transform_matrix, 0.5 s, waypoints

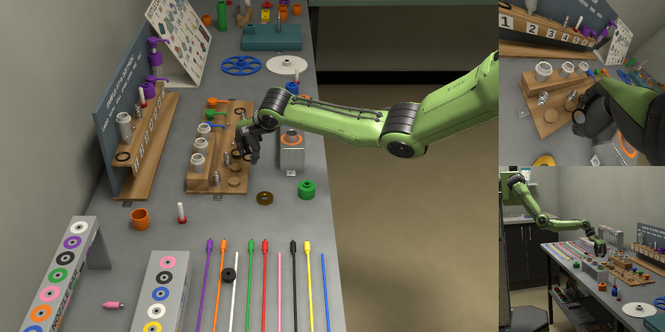R 594 -456 84, 0 0 -100, 68 -73 0, 30, tips 15 24 124, 24 69 126, 6 69 125, -10 42 56. Base. Camera 333 531 857, 20 -76 -62, -97 -24 -3
matrix: 0.730 0.684 0.003 0.594 0.684 -0.730 0.000 -0.456 0.002 0.002 -1.000 0.084; gripper: 0.030; thumb: 0.015 0.024 0.124; index: 0.024 0.069 0.126; middle: 0.006 0.069 0.125; ring: -0.010 0.042 0.056
base: 0.000 0.000 0.000

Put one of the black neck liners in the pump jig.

matrix: 0.934 0.357 -0.003 0.538 0.357 -0.934 0.003 -0.521 -0.002 -0.004 -1.000 0.124; gripper: 0.015; thumb: 0.016 0.036 0.121; index: 0.023 0.062 0.124; middle: 0.006 0.062 0.123
